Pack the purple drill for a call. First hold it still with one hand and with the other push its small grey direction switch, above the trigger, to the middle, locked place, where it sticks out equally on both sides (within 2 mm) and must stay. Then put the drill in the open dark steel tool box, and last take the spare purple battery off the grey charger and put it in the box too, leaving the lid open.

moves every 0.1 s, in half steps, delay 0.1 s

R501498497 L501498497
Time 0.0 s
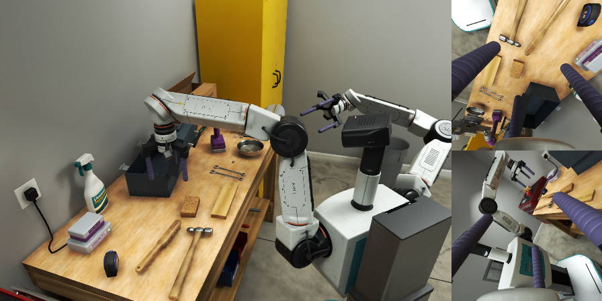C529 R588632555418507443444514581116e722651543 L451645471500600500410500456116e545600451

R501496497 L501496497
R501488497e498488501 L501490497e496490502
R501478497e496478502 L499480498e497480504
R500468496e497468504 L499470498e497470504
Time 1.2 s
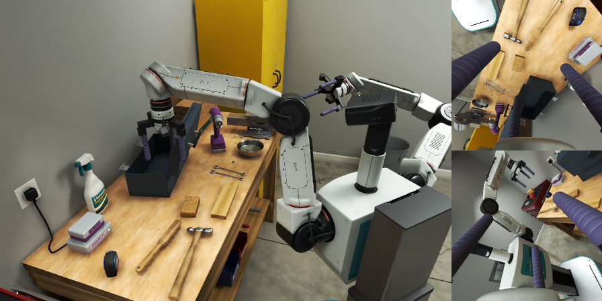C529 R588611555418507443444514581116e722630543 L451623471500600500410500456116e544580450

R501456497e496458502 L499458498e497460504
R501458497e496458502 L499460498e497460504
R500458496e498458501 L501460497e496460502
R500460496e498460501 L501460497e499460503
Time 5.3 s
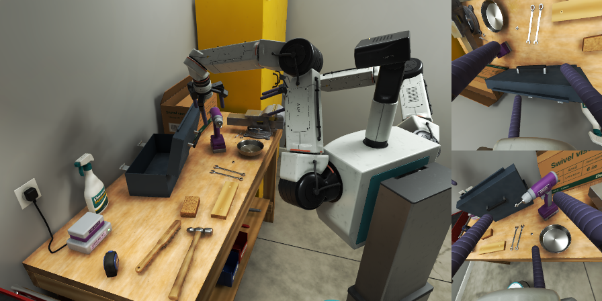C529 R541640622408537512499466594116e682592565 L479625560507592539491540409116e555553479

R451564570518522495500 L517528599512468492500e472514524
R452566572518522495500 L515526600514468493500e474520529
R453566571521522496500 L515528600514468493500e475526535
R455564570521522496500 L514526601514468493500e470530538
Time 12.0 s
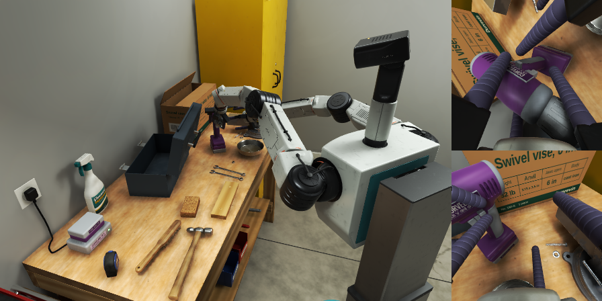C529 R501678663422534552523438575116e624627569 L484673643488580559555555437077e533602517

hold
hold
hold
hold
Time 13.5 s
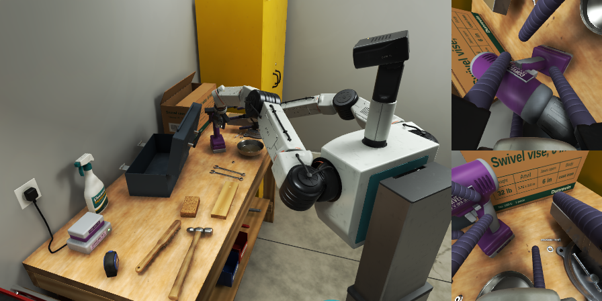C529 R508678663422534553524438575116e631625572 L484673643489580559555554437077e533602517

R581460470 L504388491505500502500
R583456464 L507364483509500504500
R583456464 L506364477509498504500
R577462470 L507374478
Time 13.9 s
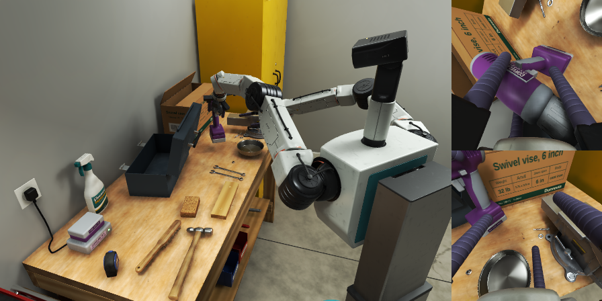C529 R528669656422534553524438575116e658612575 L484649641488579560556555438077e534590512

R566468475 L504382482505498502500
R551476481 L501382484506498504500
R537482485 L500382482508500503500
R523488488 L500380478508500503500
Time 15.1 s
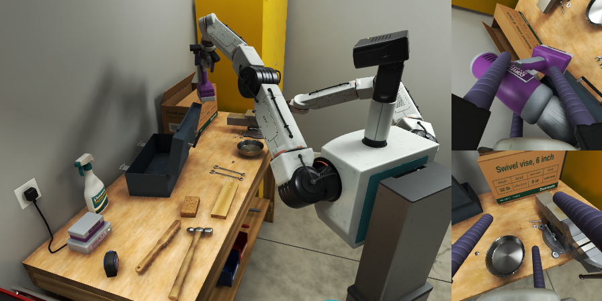C529 R541663652422534552523438575116e671605573 L469587620485575564558559444077e524574497

L418476428504496503500e474484471
L419488429e467490472
L417498430503498501500e461496473
L415510436504496503500e460500475
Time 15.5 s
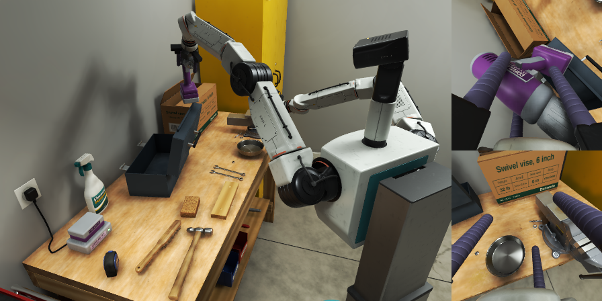C529 R541663652422534552523438575116e671605573 L453586608483575564559560445077e521569491

L417522439e459506478
L422538448503496501500
R504496498 L426550457
L437566469504498503500
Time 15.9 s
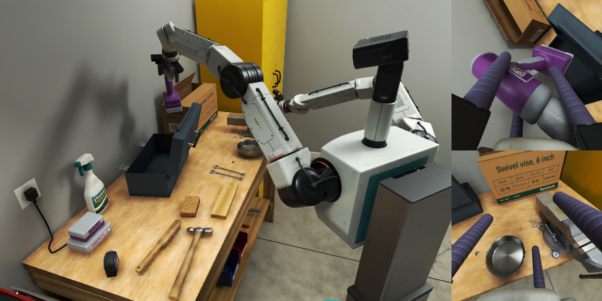C529 R541663652422534553523438575116e671605573 L433594596482574565560561448077e513568484

L449576484504496503500
L460582496504496503500
L471588504504498503500
L478588509504498503500
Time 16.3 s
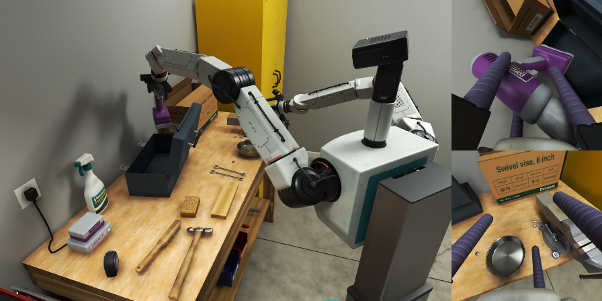C529 R541663652422534553523438575116e671605573 L419617595479572566560563451077e506572483

L484580513
L490562512503498501500
L497542508
L505518504
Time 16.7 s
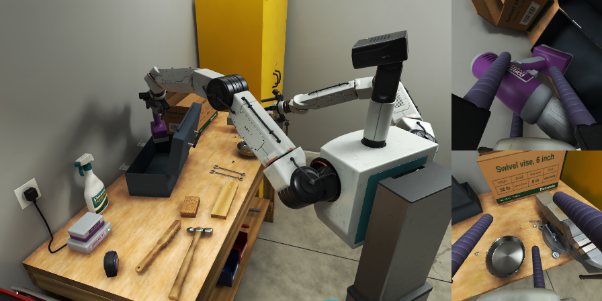C529 R540663652422535553523438575116e671605573 L415634598478571567561564452077e502579487

hold
L507488496504500503500
L507486496
hold
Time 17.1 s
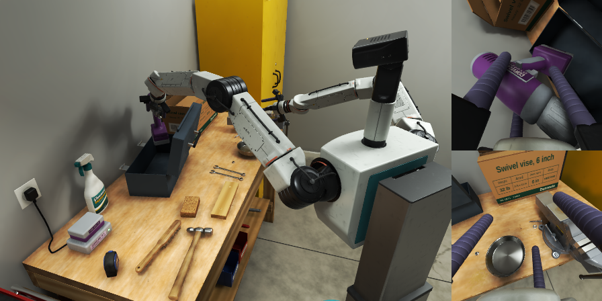C529 R541663652422534553523438575116e671605572 L415635598478571567560564453077e501579487

hold
hold
R506494499 L509486495
L512484496
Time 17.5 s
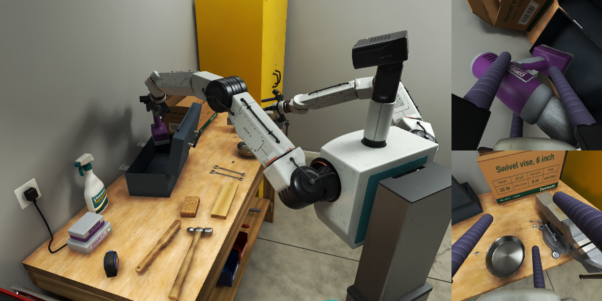C529 R541663652422534552523438575116e671605572 L415635598478571567561564452077e502579487

hold
hold
L504488495504500503500
hold
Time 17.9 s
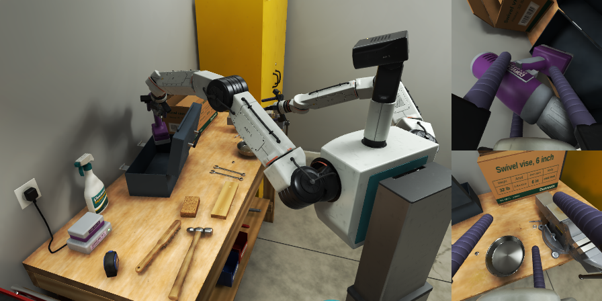C529 R541663652422534553523438575116e672605572 L416635598478571567560564452077e502579487

L505496497501500502500
L503516501498500501500
R505496497 L501546506496500500500
L501570511493500499500
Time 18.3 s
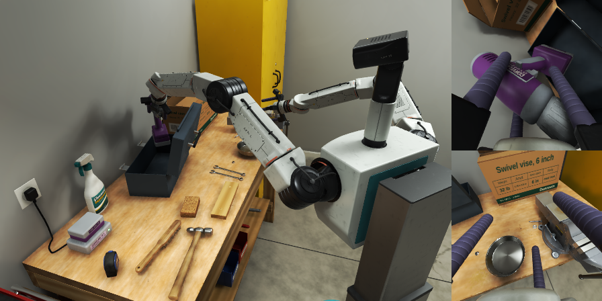C529 R541663652422534553523438575116e671605572 L415641599478573565561562451077e501583489

L500582513490500498500
L499584512492500497500
L499574507495500498500
L502556504496500500500
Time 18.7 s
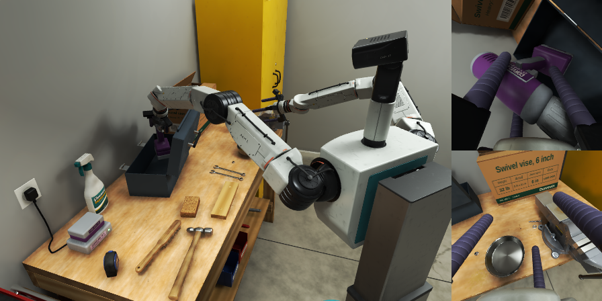C529 R541663652422535553523438575116e672605572 L414662603481578559563556446077e497597496

L504536500
L507520496501500502500
L506510495501500502500
L506506495
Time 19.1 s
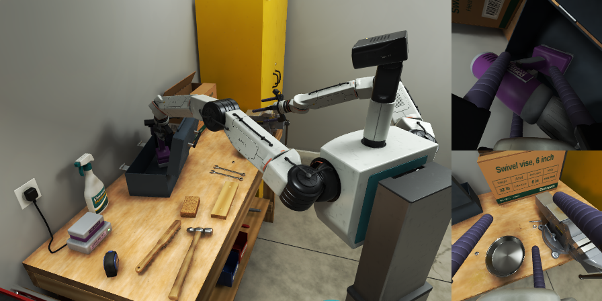C529 R541663652422534553523438575116e672605572 L414671604481579558563555445077e496602498

L504510495498500501531
L504502495
hold
L505502493500500500500
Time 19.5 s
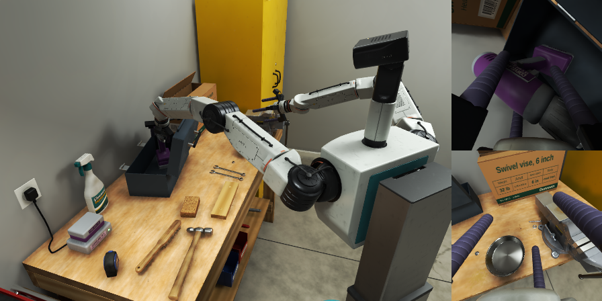C529 R541663652422534553523438575116e672605572 L414672604481580557563555445091e496604498

L504508494
hold
hold
hold
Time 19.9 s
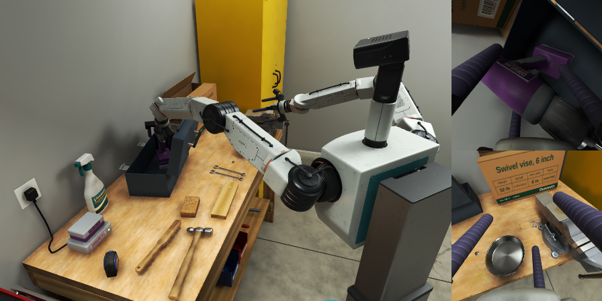C529 R541663652422534553523438575116e671605573 L414673604481580557563555445108e496604498

hold
hold
hold
hold
L502500495e503520510
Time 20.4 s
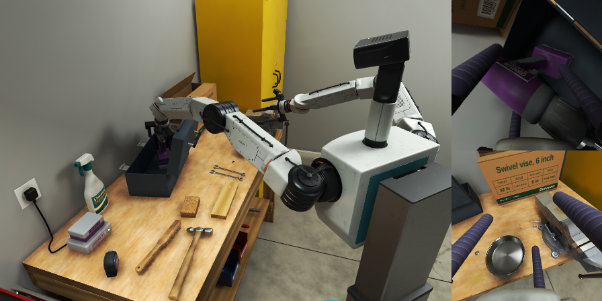C529 R541663652422534553523438575116e671605573 L414673604481580557563555445108e495604498

L504500494e503518510
Le498516505
hold
hold
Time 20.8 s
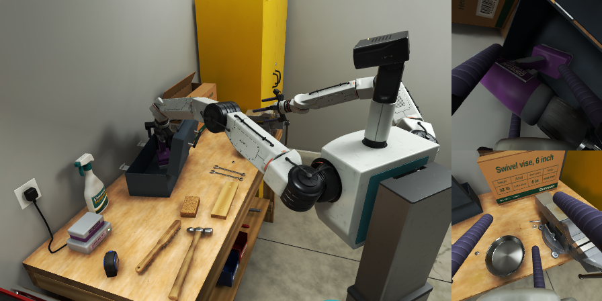C529 R541663652422534553523438575116e671605572 L414673604481580557563555445108e496604499

L508478485
L510456472
L515432459
L519424445498502501500
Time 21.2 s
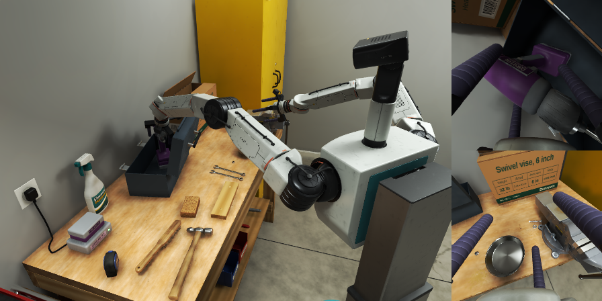C529 R541663652422534552523438575116e671605572 L415669601481580557563555445108e498598497

L514430427491506500500
L505450414483512498503
L494480409476518497500
L486504408470522498505
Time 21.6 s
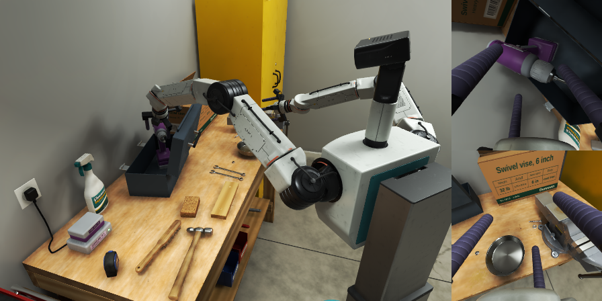C529 R542662652422534553523438575116e671605573 L417654584484584552559550437108e500581487

L485514409470522498500
L485512409470522498500
L486510406470522498500
L485512409470522499500
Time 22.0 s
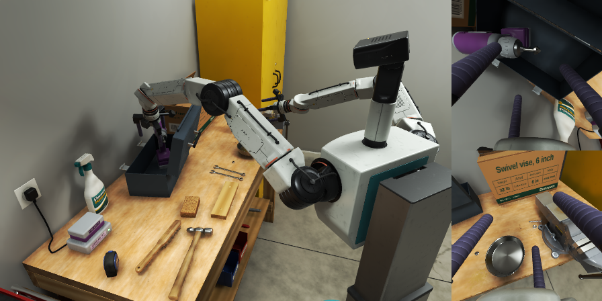C529 R541663652422534552523438575116e671605573 L413657565493594534547533418113e495582483

L480514409470524499500
L476516409470524499503
L474520410471524501500
L472522411471524501500
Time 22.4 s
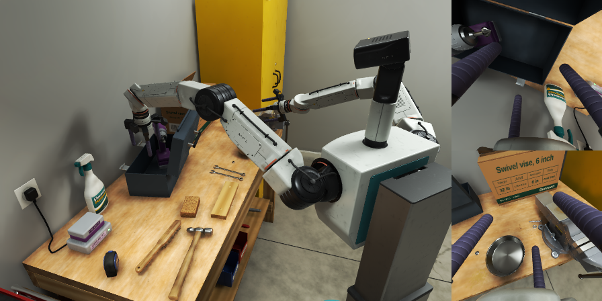C529 R541663652422534553523438575116e671605573 L408661545498599514531514406116e491585480

L469520413471524501500
L464522413471524501500
L462524414474526502500
L461526415474526502500
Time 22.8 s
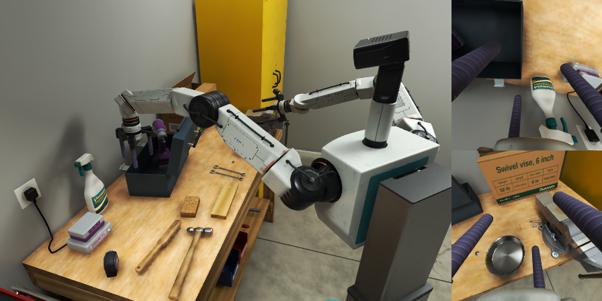C529 R541663652422534553523438575116e671605573 L401665529498600496515496401116e487590480

L461522412472524503500
L464522408472522503500e488532508
L468520406472524503500
L469518406471524506500
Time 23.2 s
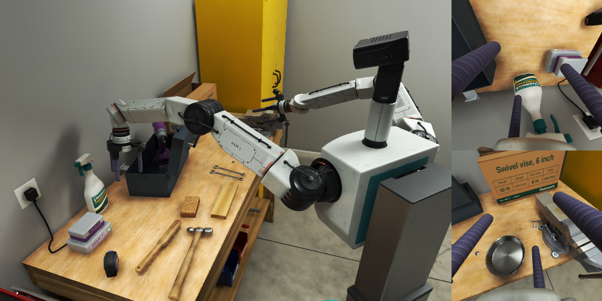C529 R541663652422534553523438575116e671605573 L391672507493596474494474404116e483596479

L469514401471522506500
L470512398470520507500
L472512397470518507500
L474512397470520507500
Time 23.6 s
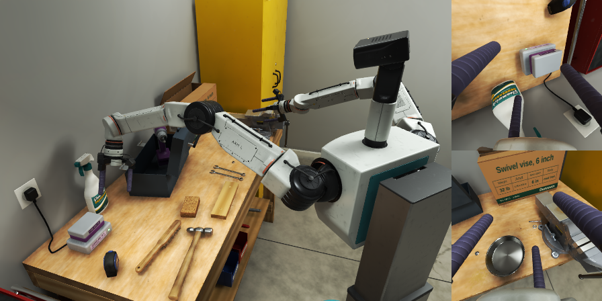C529 R541663652422534553523438575116e671605573 L383676485484588455480453414116e483595479

L474510397468520508500
L471508400470518507500
L455512426476514506500
L441516456482510505500
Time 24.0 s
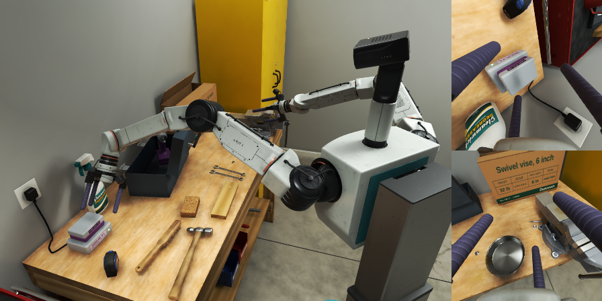C529 R541663652422534553523438575116e671605573 L377679465475577441471436429116e483595480

L446514483490506503500
L462508501
L482500505499502503500
hold
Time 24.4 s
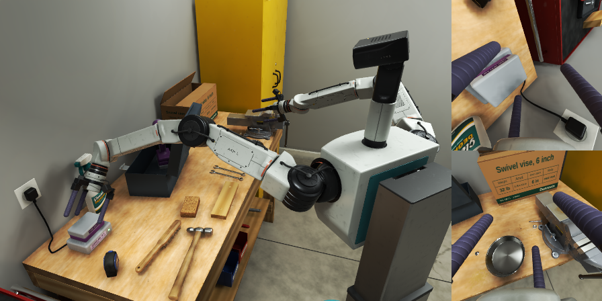C529 R541663652422534553523438575116e671605573 L365682460471571436469430436116e476609477

hold
L506496499501500502500
hold
hold
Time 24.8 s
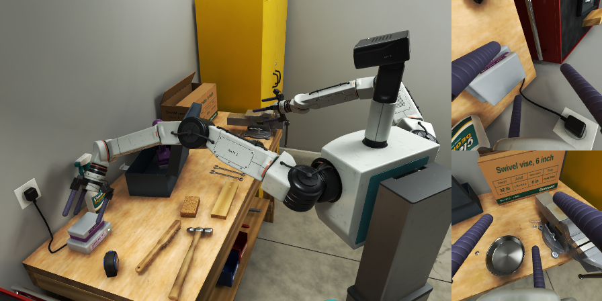C529 R541663652422534553523438575116e671605573 L365682460470571436470429436116e476609478

hold
hold
L504494500
L505494502
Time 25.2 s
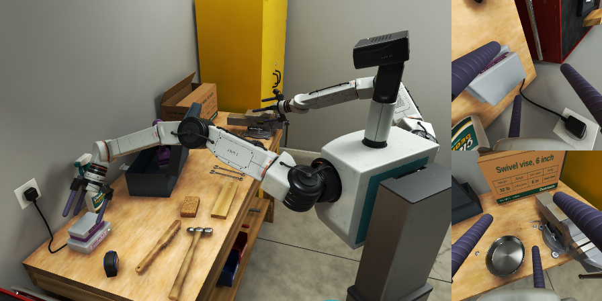C529 R541663652422534553523438575116e671605573 L365682460470571436470429436116e476609478

hold
hold
hold
L491514496
L482532491500500500496
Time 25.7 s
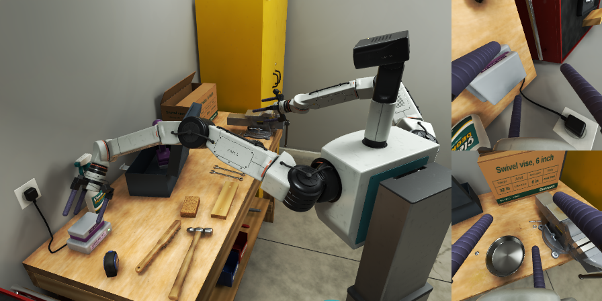C529 R541663652422534553523438575116e671605573 L365682461470571436470429436116e476609478

L482546487
L486548489500500500491
L493542490
L500532491501500502500
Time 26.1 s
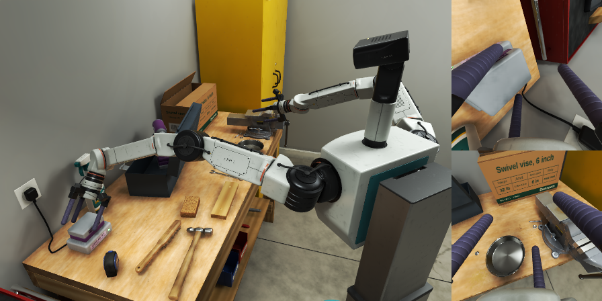C529 R541663652422534553523438575116e671605573 L360692459470571436469429436107e472621474

L504522495
L505514497501500502494
L506512499
L505512497
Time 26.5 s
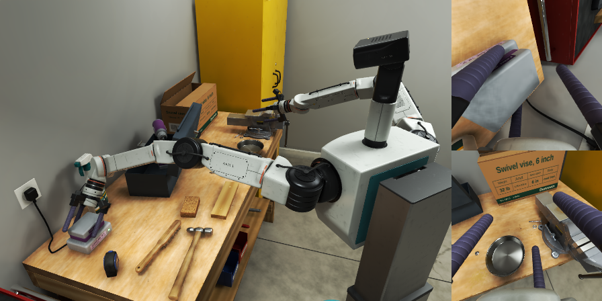C529 R541663652422534553523438575116e671605573 L360698458470571436470429436100e471626474

hold
L504506498502500499470
hold
hold
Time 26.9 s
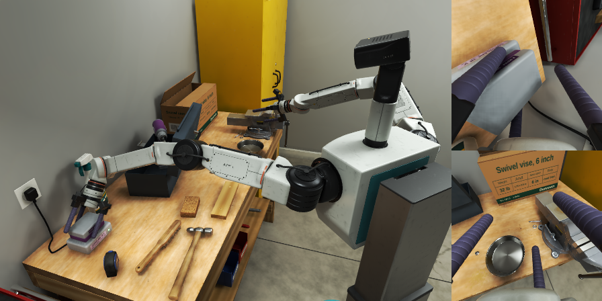C529 R541663652422534553523438575116e671605573 L360699458470571436470429436094e471627473

hold
hold
hold
hold
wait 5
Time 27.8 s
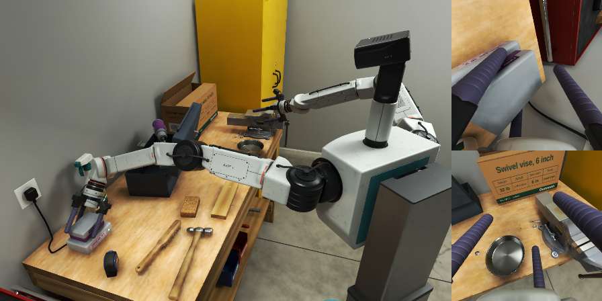C529 R541663652422534553523438575116e671605573 L360699458471571436470429436092e470627473

hold
hold
hold
hold
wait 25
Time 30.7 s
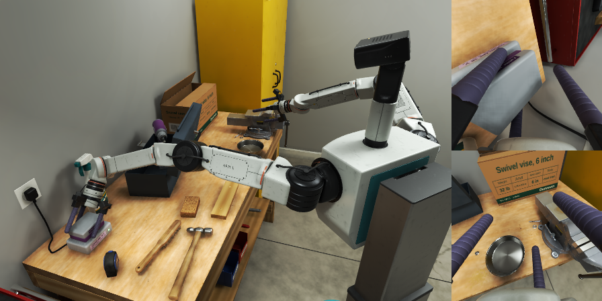C529 R541663652422534553523438575116e671605573 L360699458471571435470429436092e470628473

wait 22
L502512499504502500500
L504520503506502499500
L504524503512502496500
L505530504515502494500
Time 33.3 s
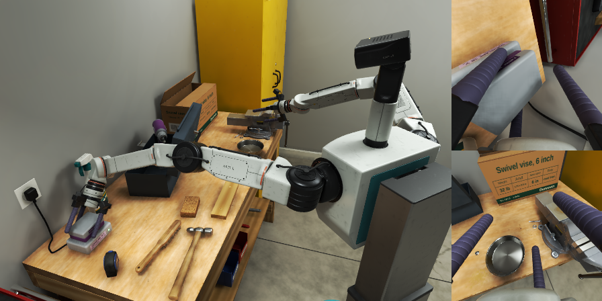C529 R541662652422534553523438575116e671605573 L360699458471571435470429436092e470629472

L505532504521504494500
R499500498 L505534504525504492500
L502534504528502488500
L501534502528502488500
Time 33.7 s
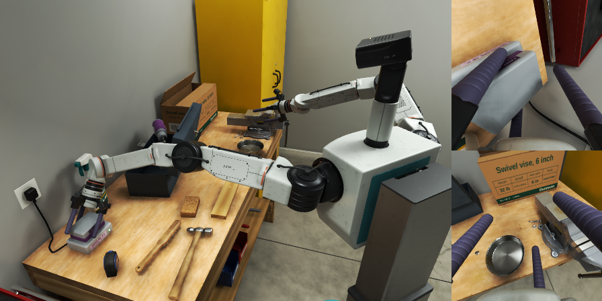C529 R542662652422534553524438575116e671605573 L361699458473575440469434432091e469627471

L498532501522502491500
L497530499519500493500
hold
R495498498 L497526499507502496500
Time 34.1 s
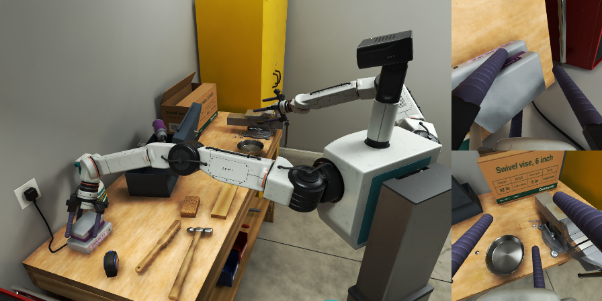C529 R542663652422534553524438575116e671606573 L361700459478585452465448422089e467625465

hold
L498526501
hold
hold
L497526499
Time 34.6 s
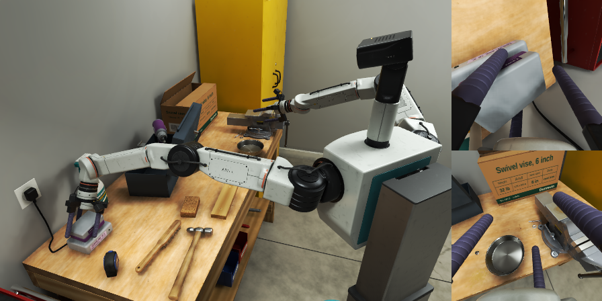C529 R542662652422534553524438575116e671606573 L361700459479585453464448422089e467625465

hold
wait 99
L500506500
L502486499502500499500
L506466499
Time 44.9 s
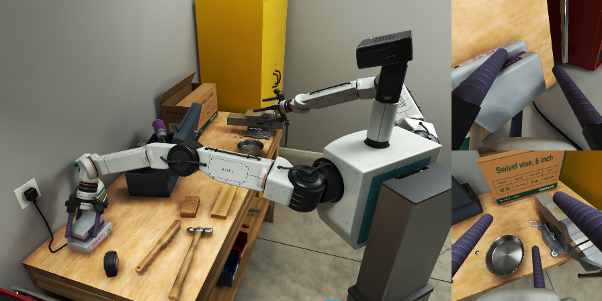C529 R542663652422534553524438575116e671606573 L361700459479586453464448422089e467624465

L510444497499500503500
R510494497 L522426495
L532420497500502500500
L536432517503512501500
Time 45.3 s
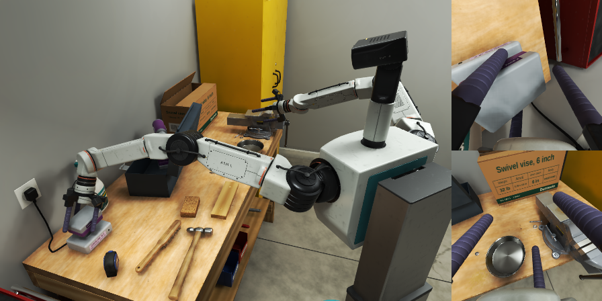C529 R541663652422534553523438575116e671605573 L362692458478585453464448422089e470612466

L534448541504522503500
L534460561503532505500
L534472579505542504500
L535480590505546506500
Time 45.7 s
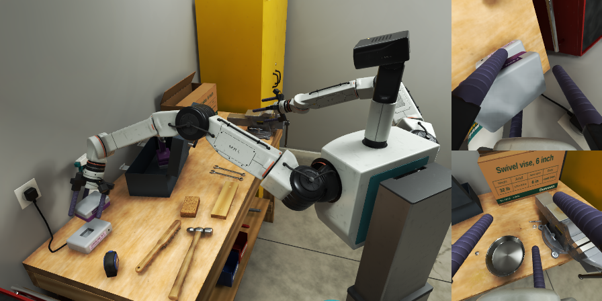C529 R541662652422534553523438575116e671605573 L369680466469586459453449428089e479592470

R505498497 L535484594505548506500
L535486590505550506500
L532486585505550504500
L530486577502550504500
